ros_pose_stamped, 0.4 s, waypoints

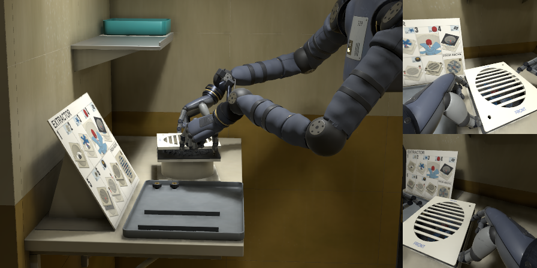R 534 -308 111, 2 58 -82, 100 -3 0, 56, tips 12 -2 124, 13 95 126, 6 44 72, -10 40 64, -21 39 58. L 538 -107 113, -1 -57 -82, -100 1 0, 54, tips 12 0 124, 13 -95 125, 6 -44 73, -10 -40 65, -22 -39 58. Camera 710 1782 563, -9 -97 -21, -100 9 1
right_pose: {position: {x: 0.5343, y: -0.3084, z: 0.1112}, orientation: {x: -0.685, y: -0.663, z: -0.218, w: 0.209}}
right_gripper: {position: 0.0565}
right_thumb: {thumb_x: 0.0118, thumb_y: -0.0019, thumb_z: 0.1241}
right_index: {index_x: 0.0134, index_y: 0.0954, index_z: 0.1257}
right_middle: {middle_x: 0.0060, middle_y: 0.0437, middle_z: 0.0724}
right_ring: {ring_x: -0.0098, ring_y: 0.0401, ring_z: 0.0644}
right_little: {little_x: -0.0213, little_y: 0.0392, little_z: 0.0583}
left_pose: {position: {x: 0.5385, y: -0.1073, z: 0.1127}, orientation: {x: 0.672, y: -0.679, z: 0.209, w: 0.211}}
left_gripper: {position: 0.0543}
left_thumb: {thumb_x: 0.0120, thumb_y: 0.0001, thumb_z: 0.1245}
left_index: {index_x: 0.0131, index_y: -0.0949, index_z: 0.1253}
left_middle: {middle_x: 0.0062, middle_y: -0.0436, middle_z: 0.0728}
left_ring: {ring_x: -0.0103, ring_y: -0.0398, ring_z: 0.0649}
left_little: {little_x: -0.0216, little_y: -0.0388, little_z: 0.0585}

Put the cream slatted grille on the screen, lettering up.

right_pose: {position: {x: 0.5336, y: -0.3048, z: 0.1056}, orientation: {x: -0.684, y: -0.662, z: -0.220, w: 0.210}}
right_gripper: {position: 0.0561}
right_thumb: {thumb_x: 0.0157, thumb_y: -0.0013, thumb_z: 0.1244}
right_index: {index_x: 0.0150, index_y: 0.0958, index_z: 0.1259}
right_middle: {middle_x: 0.0060, middle_y: 0.0437, middle_z: 0.0723}
right_ring: {ring_x: -0.0098, ring_y: 0.0401, ring_z: 0.0643}
right_little: {little_x: -0.0209, little_y: 0.0391, little_z: 0.0589}
left_pose: {position: {x: 0.5375, y: -0.1099, z: 0.1082}, orientation: {x: 0.672, y: -0.679, z: 0.209, w: 0.211}}
left_gripper: {position: 0.0542}
left_thumb: {thumb_x: 0.0154, thumb_y: 0.0004, thumb_z: 0.1247}
left_index: {index_x: 0.0154, index_y: -0.0938, index_z: 0.1250}
left_middle: {middle_x: 0.0062, middle_y: -0.0436, middle_z: 0.0727}
left_ring: {ring_x: -0.0102, ring_y: -0.0402, ring_z: 0.0651}
left_little: {little_x: -0.0213, little_y: -0.0388, little_z: 0.0583}
